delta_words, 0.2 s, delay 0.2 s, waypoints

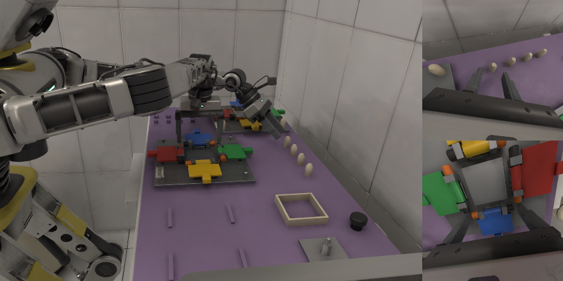R -23 404 833, 0 100 0, -99 0 -13, 105. L 219 404 891, 67 69 -28, -38 0 -93, 42. Base. Camera 461, 1 44 90, 100 -3 0

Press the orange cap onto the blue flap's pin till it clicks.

R down 8 tipaway 0 close 33 L up 1 B500500500
